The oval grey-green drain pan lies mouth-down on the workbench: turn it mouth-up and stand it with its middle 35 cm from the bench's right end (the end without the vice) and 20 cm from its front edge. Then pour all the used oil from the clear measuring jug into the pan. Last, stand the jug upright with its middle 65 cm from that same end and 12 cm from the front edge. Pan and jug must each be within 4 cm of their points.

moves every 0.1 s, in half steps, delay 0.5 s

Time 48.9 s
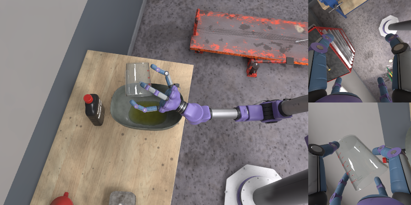C565 R478755391416462538448539424162t500409679i565500680m501590679r438500680 L583696118500600500490500600195t500610679i610500679m500390679r390500679

hold
hold
hold
hold
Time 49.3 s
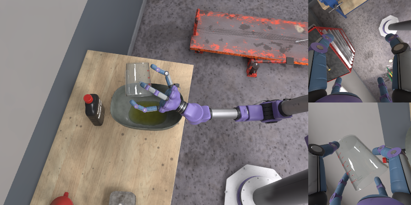C565 R478755391416462538448539424162t500409679i565500680m501590679r438500680 L583696118500600500490500600195t500610679i610500679m500390679r390500679

hold
hold
hold
hold
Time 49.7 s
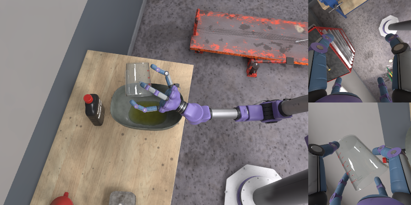C565 R478755391416462538448539424162t500409679i565500680m501590679r438500680 L583696118500600500490500600195t500610679i610500679m500390679r390500679

hold
hold
hold
hold
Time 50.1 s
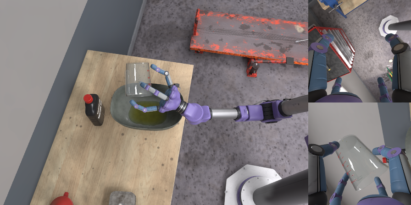C565 R478755391416462538448539424162t500409679i565500680m501590679r438500680 L583696118500600500490500600195t500610679i610500679m500390679r390500679

hold
hold
hold
hold
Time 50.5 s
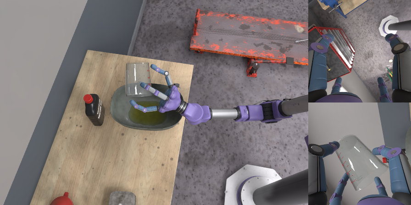C565 R478755391416462538448539424162t500409679i565500680m501590679r438500680 L583696118500600500490500600195t500610679i610500679m500390679r390500679

hold
hold
R501504503493500500500
R501510510483500501500
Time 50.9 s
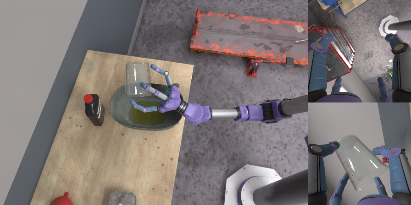C565 R478755391416462538448539424162t500409679i565500680m501590679r438500680 L583696118500600500490500600195t500610679i610500679m500390679r390500679

R501516517468500501500
R501522524457500501500
R501524529451500499500
R500522531450500501500
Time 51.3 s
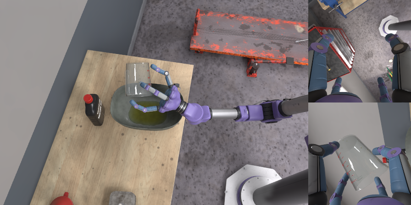C565 R478755391416462538448539424162t500409679i565500680m501590679r438500680 L583696118500600500490500600195t500610679i610500679m500390679r390500679

R500518531447500502500
R501516529447500502500
R502512527448500500500
R501508524446500499500
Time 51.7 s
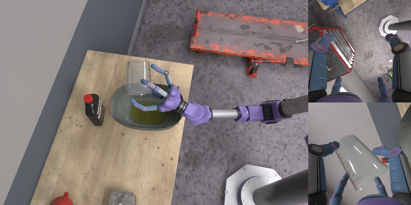C565 R478758395416470545448522417162t500409679i565500680m501590679r438500680 L583696118500600500490500600195t500610679i610500679m500390679r390500679

R501502513446500499500
R505496496447498497500
R512488455452490493500
R517478418457484489500
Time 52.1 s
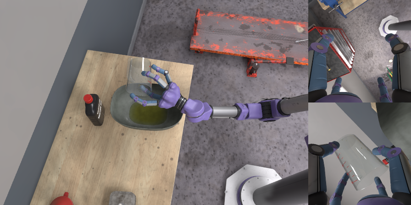C565 R478763401416488552449489415162t500409679i565500680m501590679r438499680 L583696118500600500490500600195t500610679i610500679m500390679r390500679

R519474396464480486500
R517472392468478487500
R515474391470478488500
R515476391471478489500
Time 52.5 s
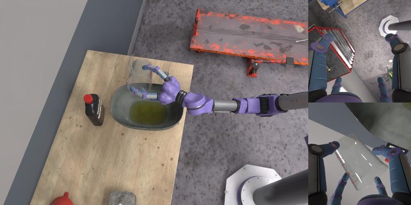C565 R478765404415510552449458425162t500409679i565500680m501590679r438499680 L583696118500600500490500600195t500610679i610500679m500390679r390500679

R513476390473476487500
R512478392471476486500
R511480390470476488500
R509480389470476488500
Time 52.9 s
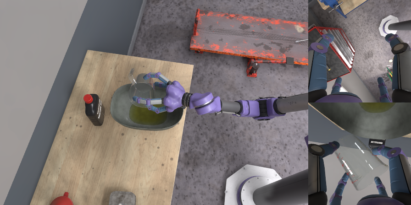C565 R482761384411529535454443432162t500409679i565500680m501590679r438499680 L583696118500600500490500600195t500610679i610500679m500390679r390500679

R507484388471476486500
R504488389469476485500
R502500390466476486500
R501516394466474486500
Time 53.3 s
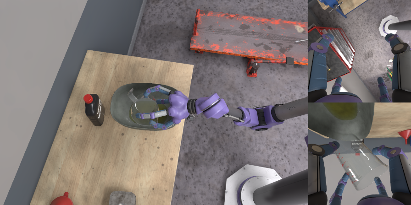C565 R486757361411543514459433438162t500409679i565500680m501590679r438499680 L583696118500600500490500600195t500610679i610500679m500390679r390500679

R500544403468474487500
R498566413470476488500
R497590434473480490500
R494602454478482490500
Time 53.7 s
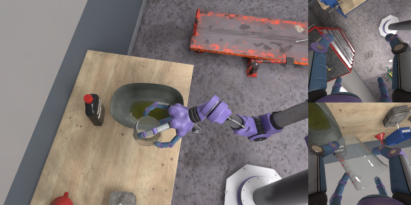C565 R488754338415551489461425447162t500409679i565500680m501590679r438499680 L583696118500600500490500600195t500610679i610500679m500390679r390500679

R494608475483486494500
R495604490486490496500
R497592498490494496500
R498576503495496497500
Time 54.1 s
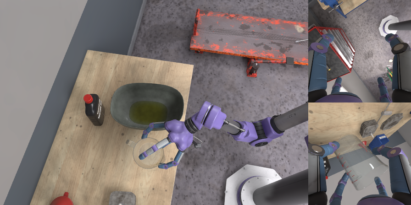C565 R489761316424554464462418458162t500409679i565499680m501590679r438499680 L583696118500600500490500600195t500610679i610500679m500390679r390500679

R498556503497498498500
R501542503496498500500
R499530502
R499522502
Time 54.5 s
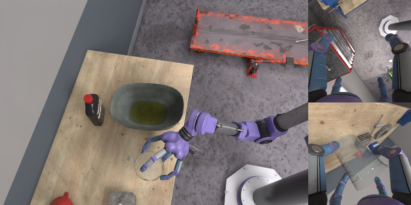C565 R488782309431552449461415465162t500409679i565499680m501590679r438499680 L583696118500600500490500600195t500610679i610500679m500390679r390500679

R499512502
hold
hold
hold
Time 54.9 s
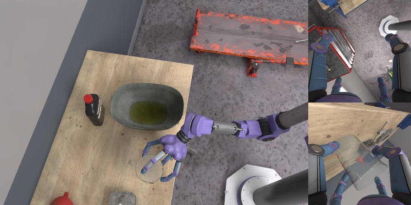C565 R488794309434552446460414467162t500409679i565499680m501590679r438499680 L583696118500600500490500600195t500610679i610500679m500390679r390500679

Ri518500500r483500500
hold
Ri518499500r482500500
Ri518500498r482500499
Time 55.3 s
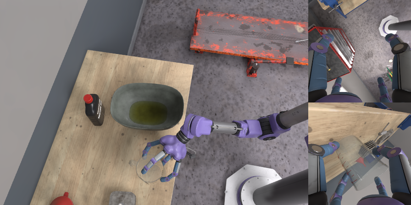C565 R487797310434551445461414467162t500409679i565500680m501590679r438499680 L584696118500600500490500600195t500610679i610500679m500390679r390500679

Ri515500498r484500498
Ri512500499r487500499
Rr490500499
Ri503500500
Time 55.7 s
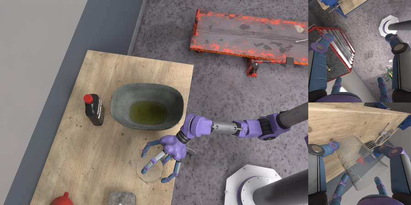C565 R487797310434551446461414467162t500409679i576500681m501590679r428500681 L583696118500600500490500600195t500610679i610500679m500390679r390500679

hold
hold
hold
R507490507
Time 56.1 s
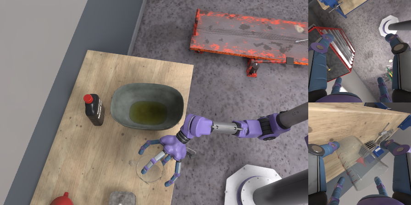C565 R487797310434551446461414467161t500409679i594500679m501590679r409500679 L583696118500600500490500600195t500610679i610500679m500390679r390500679

R515478514
R519470519
R521466523
R526458531
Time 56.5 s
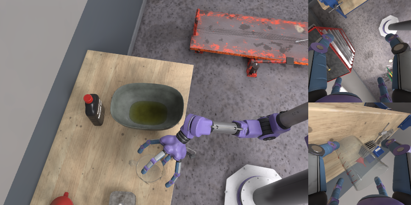C565 R487797310434551446461414467161t500409679i597500679m501590679r403500679 L583696118500600500490500600195t500610679i610500679m500390679r390500679

R530448535
R536438540
R539434544
R540434545
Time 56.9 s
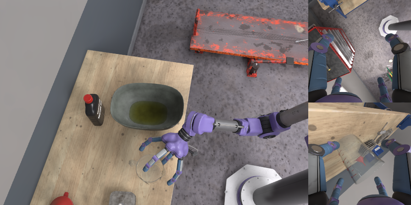C565 R490793312433551446461414467161t500409679i597500679m501590679r403500679 L584696118500600500490500600195t500610679i610500679m500390679r390500679

R537440543
R527454532
R518468521
R508484510
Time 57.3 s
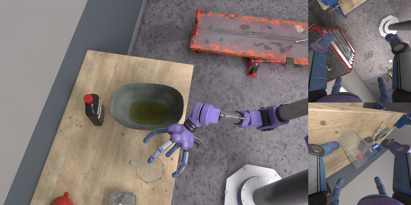C565 R496783319433551446461414467161t500409679i597500679m501590679r403500679 L583696118500600500490500600195t500610679i610500679m500390679r390500679

hold
R500500500
hold
hold
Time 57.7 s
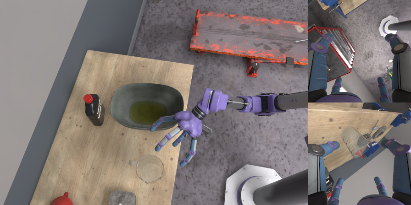C565 R503771328433551446461414467161t500409679i597500679m501590679r403500679 L584696118500600500490500600195t500610679i610500679m500390679r390500679

hold
hold
hold
hold
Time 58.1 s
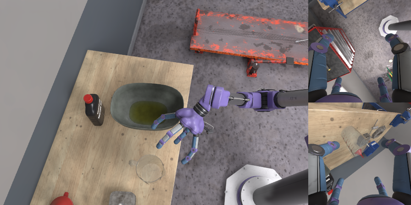C565 R504769329434551446461414467161t500409679i597500679m501590679r403500679 L583696118500600500490500600195t500610679i610500679m500390679r390500679

hold
hold
hold
hold
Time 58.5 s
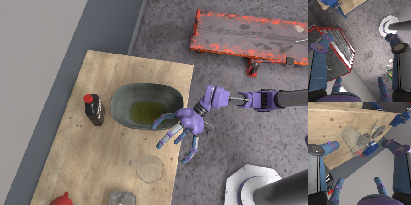C565 R504769329434551446461414467161t500409679i597500679m501590679r403500679 L583696118500600500490500600195t500610679i610500679m500390679r390500679

hold
hold
hold
hold
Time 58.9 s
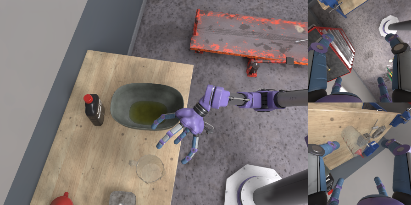C565 R504769329434551446461414467161t500409679i597500679m501590679r403500679 L583696118500600500490500600195t500610679i610500679m500390679r390500679

hold
hold
hold
hold
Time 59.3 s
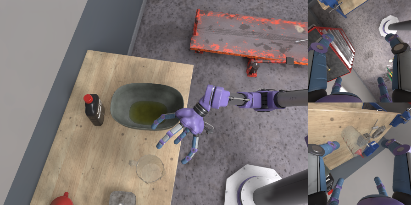C565 R504769329434551446461414467161t500409679i597500679m501590679r403500679 L583696118500600500490500600195t500610679i610500679m500390679r390500679

done
